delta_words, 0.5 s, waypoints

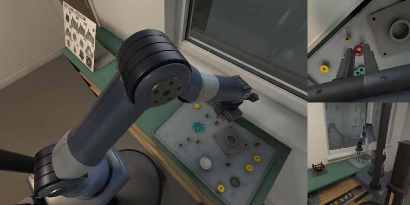R 264 602 280, 17 98 6, 37 0 -93, 19. Base. Camera 691, -6 86 51, 100 7 0

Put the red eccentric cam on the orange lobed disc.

R left 135 up 21 away 122 cw 8 close 18 B500500500
